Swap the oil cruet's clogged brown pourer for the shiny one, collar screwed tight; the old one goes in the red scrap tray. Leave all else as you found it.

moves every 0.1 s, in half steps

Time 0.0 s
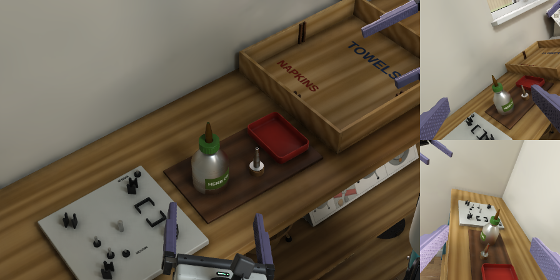C546 R576722515409532474467484593128e660771518 L494724423497523597597522497128e543756323

hold
B505500506
B516500519
B527501532
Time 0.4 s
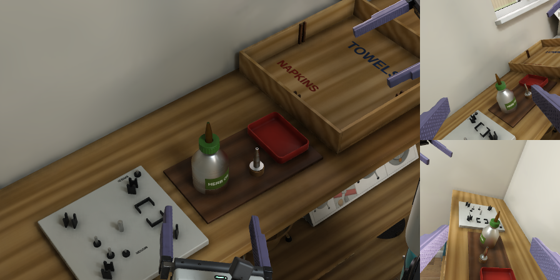C546 R569722516410531471464483592128e655771520 L491723421494522597597523501128e543756323

R494502502 B528501533
B518500520
hold
hold
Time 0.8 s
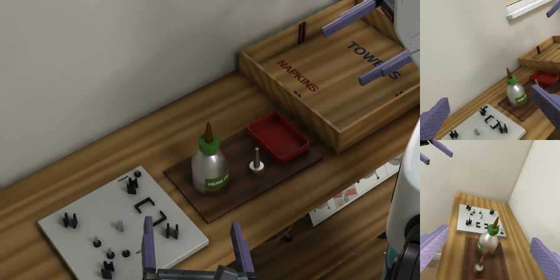C546 R558722517412532466459484590128e641771527 L485723418489523597597522506128e542756323

hold
hold
hold
hold
R479506490476490490460 L497504521496504512484
